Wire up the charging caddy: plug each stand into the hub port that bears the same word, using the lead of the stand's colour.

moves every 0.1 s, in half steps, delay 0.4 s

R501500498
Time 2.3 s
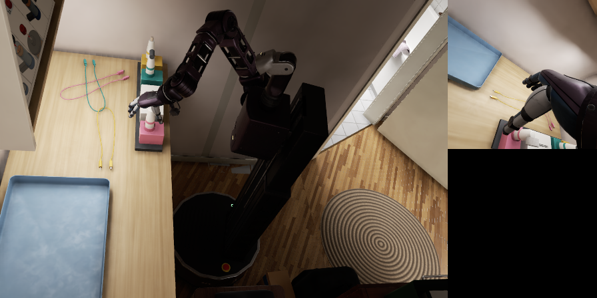C550 R496742460500600500401500511081t513490603i518589604m503590605r489590602l476588586e544681519

hold
Ri501500500r500491501l500498501
Rm501500500r500464495l502480506
Ri502500500m502500500r502447473l505455497
Rr502458456l506449473
Rl503469461
Rl502491469
Rl500500489
Rr500500496l501500496
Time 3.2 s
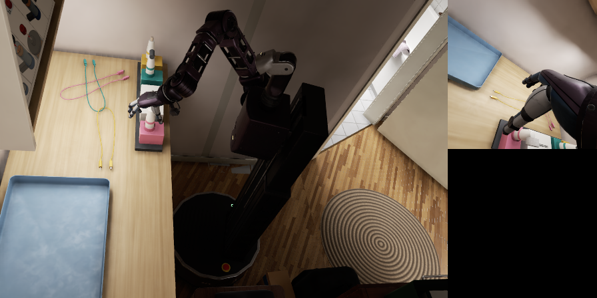C550 R496742460500600500401500511081t513490603i519589604m505590605r490542586l480553589e544681519

Rr500500498 B500499504
Rr500500498 B501495516
Rr500500499l500500499 B502490532
B503485547
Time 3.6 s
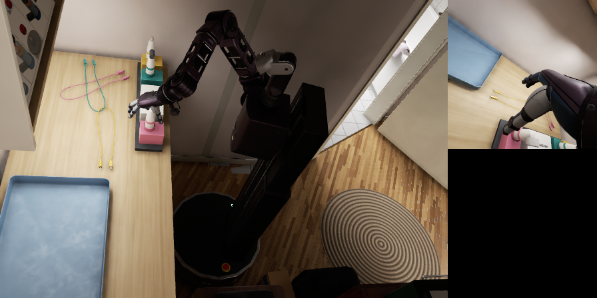C550 R496742460500600500401500511081t513489603i520589604m505590605r491533559l482532553e544681519

B504481558
B505478567
B505477571
B505478570
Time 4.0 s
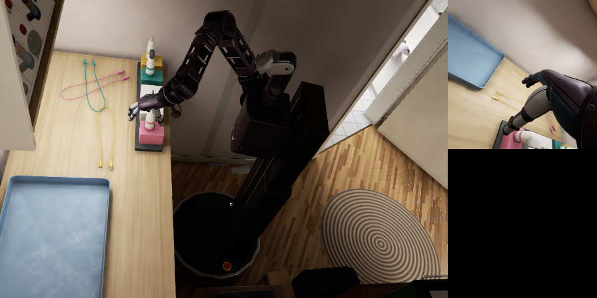C550 R497742455500600500400500504081t513489603i520589604m505590605r491533556l482533550e541681517

B505479566
B504482559
B503485547
B502489534
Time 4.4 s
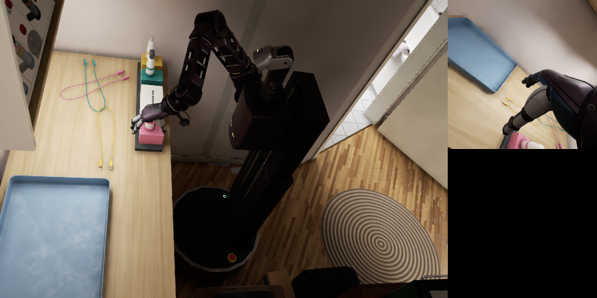C550 R502742443500600500401500484081t513489603i520589604m505590605r491533556l482533550e533681512

B501495517
B500497509
B499495515
B497490531
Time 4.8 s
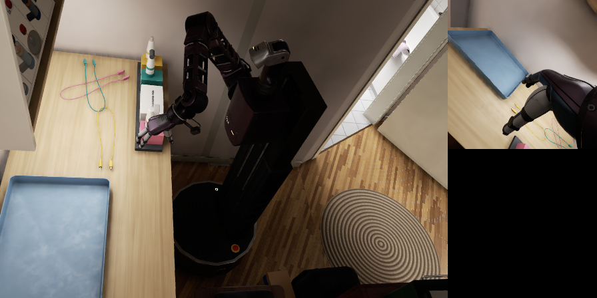C550 R508742434500600500405500469081t513489603i520589604m505590605r491533556l482533550e527681507

B496486546
B496482558
B495479566
B495477570
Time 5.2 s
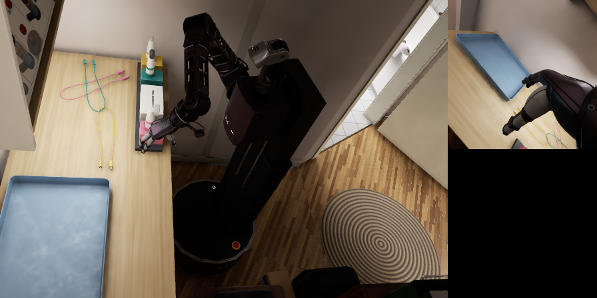C550 R511743431500600500407500464081t513489603i520589604m505590605r491533556l482533550e527681506

B495478569
B495479567
B496482559
B497485547
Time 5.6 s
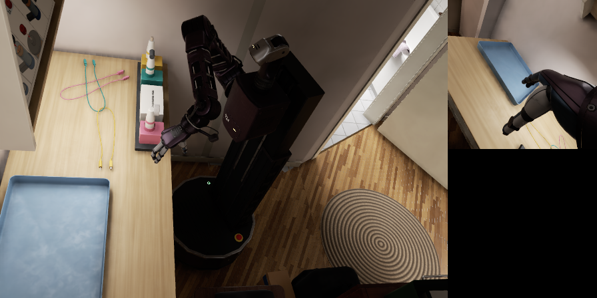C550 R522743424500600500415500448081t513489603i520589604m505590605r491533556l482533550e525681500

B497489534
B498495517
B499498509
B497496516
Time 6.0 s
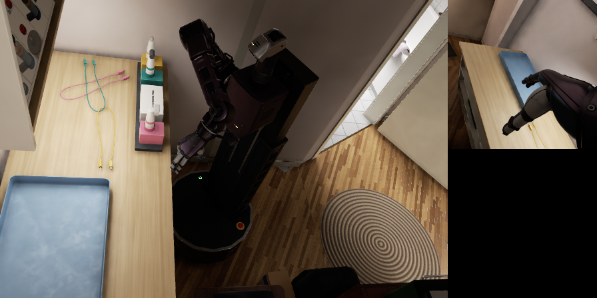C550 R536742420500600500426500433081t513489603i520589604m505590605r491533556l482533550e524681494

R503500499 B493492531
B490489545
B488485558
B487483566
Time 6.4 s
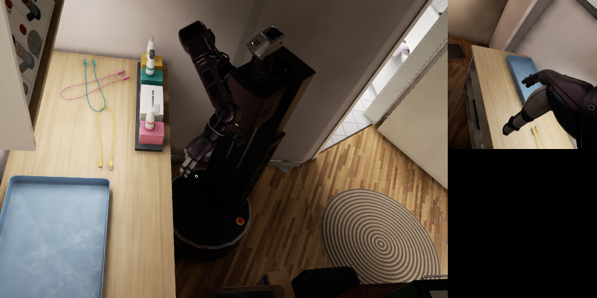C550 R541742418500600500430500429081t513489603i520589604m505590605r491533556l482533550e525681493

B486482569
B486482569
B486483566
B488485558
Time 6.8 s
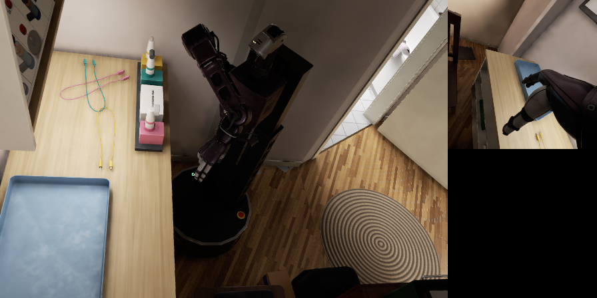C550 R558742418500600500443500418081t513489603i520589604m505590605r491533556l482533550e529681489

B490489546
B494492532
B497496516
hold
